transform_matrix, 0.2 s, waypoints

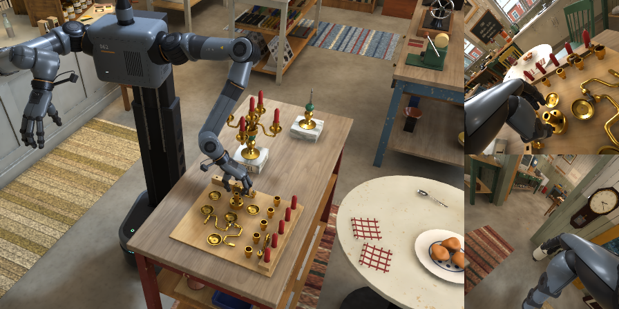R 605 -28 426, 0 0 -100, 100 0 0, 96, tips 17 -13 122, 29 106 123, 6 107 125, -18 107 121. L 376 528 96, 0 0 -100, 4 -100 0, 40, tips 17 -19 123, 26 -75 124, 6 -75 124, -13 -40 67. Base. Camera 1491 797 1205, -75 -19 -63, -25 97 0
right matrix: 0.000 1.000 0.000 0.605 1.000 0.000 0.000 -0.028 0.000 0.000 -1.000 0.426; gripper: 0.096; thumb: 0.017 -0.013 0.122; index: 0.029 0.106 0.123; middle: 0.006 0.107 0.125; ring: -0.018 0.107 0.121
left matrix: 0.999 0.036 0.002 0.376 0.036 -0.999 -0.001 0.528 0.002 0.001 -1.000 0.096; gripper: 0.040; thumb: 0.017 -0.019 0.123; index: 0.026 -0.075 0.124; middle: 0.006 -0.075 0.124; ring: -0.013 -0.040 0.067
base: 0.000 0.000 0.000

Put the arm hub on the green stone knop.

left matrix: 1.000 0.028 -0.003 0.377 0.028 -1.000 0.003 0.528 -0.002 -0.003 -1.000 0.076; thumb: 0.017 -0.019 0.124; index: 0.026 -0.074 0.125; middle: 0.006 -0.076 0.124
base: 0.000 0.000 -0.001
